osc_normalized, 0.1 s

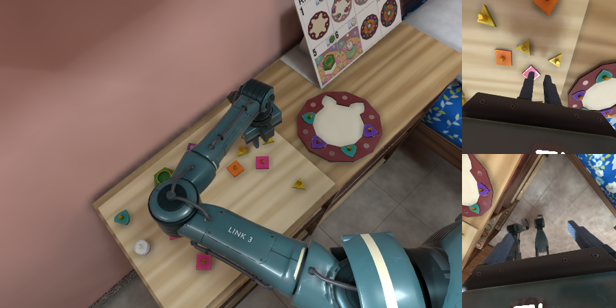R 371 -190 1053, 0 0 -100, 0 -100 0, 110. L 453 336 910, 0 -1 -100, 49 -87 1, 20. Base. Camera 45 357 1668, 44 8 -89, -5 -99 -11

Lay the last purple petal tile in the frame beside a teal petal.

[0.000, 0.000, 0.000, 0.000, 0.000, 0.000, -1.00, 0.025, 0.140, 0.001, -0.004, -0.007, -0.001, 0.64, 0.000, 0.000, 0.000]
